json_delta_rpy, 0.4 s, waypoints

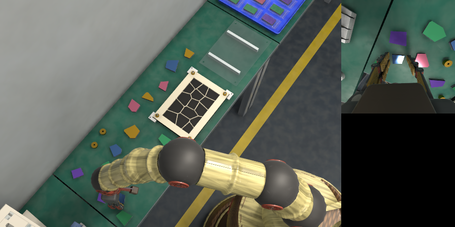R 595 135 27, -1 0 -100, 31 -95 0, 54. Base. Camera 261 308 1520, 18 -34 -92, -92 -40 -3

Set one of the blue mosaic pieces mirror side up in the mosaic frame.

{"arm": {"position": {"x": -0.4, "y": -0.2, "z": -6.6}}, "base": {"forward": -0.1, "left": 0.1, "turn_left": 0.0}}
